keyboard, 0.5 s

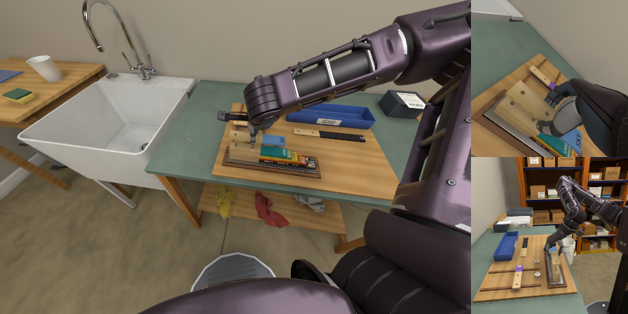R 53 329 340, 0 100 0, 16 0 99, 29, tips 12 18 104, 20 59 105, 5 59 105, -8 35 47, -18 35 43. Base. Camera 1305, 0 79 62, 100 0 0

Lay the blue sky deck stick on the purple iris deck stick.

> f13 w88 x14 ring 0 1 -1
